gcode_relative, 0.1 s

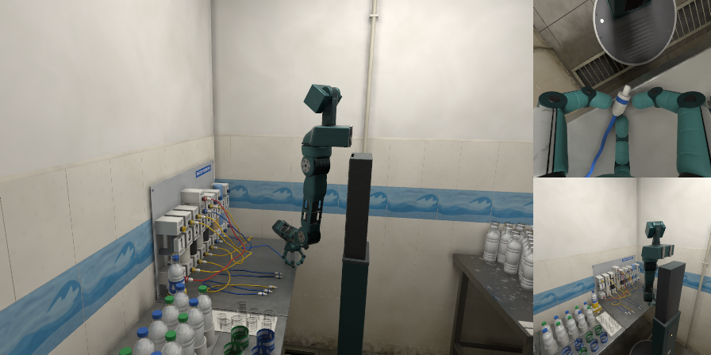R 206 -216 1, -12 12 -99, 78 62 -2, 30, tips 0 -24 136, 20 12 136, -20 11 136. Base. Camera -123 1478 849, 27 -94 -20, -96 -28 1

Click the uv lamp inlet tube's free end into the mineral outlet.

G91 G1 X0.0 Y-0.1 Z-1.1 A0.0 B0.0 C0.0 S21.5
